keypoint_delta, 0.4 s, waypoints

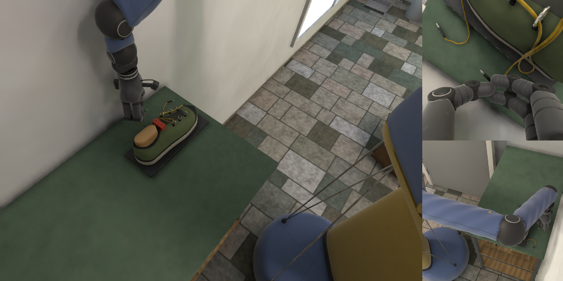R -217 733 575, -1 100 -1, -5 -1 -100, 0, tips 0 -8 158, 15 6 160, -15 4 160. Base. Camera 792, 4 84 54, 100 -5 0

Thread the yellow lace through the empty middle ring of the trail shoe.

R528444483501501498495501499t500502499i500497498m500498499 B500500500
